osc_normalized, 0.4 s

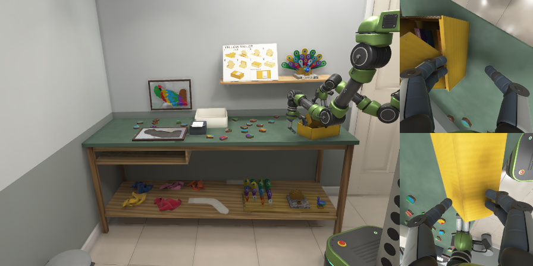R 572 46 192, 20 -1 -98, -98 3 -20, 61, tips 0 -36 146, 12 42 146, -12 42 146. L 608 154 71, 0 -52 -86, 4 86 -51, 70, tips 0 44 145, 12 -44 147, -12 -43 147. Base. Camera -906 1356 703, 90 -29 -33, -32 -95 -4

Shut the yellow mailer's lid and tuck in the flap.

[-0.038, 0.003, -0.196, -0.002, -0.292, -0.002, 0.17, 0.000, 0.014, 0.000, 0.000, -0.025, -0.001, 0.000, -0.016, -0.002, 0.000, 0.000, 0.000, 0.000, 0.000, 0.000, 0.13, 0.000, 0.000, 0.000, 0.000, 0.000, 0.000, 0.000, 0.008, 0.003, 0.000, 0.000, 0.000]
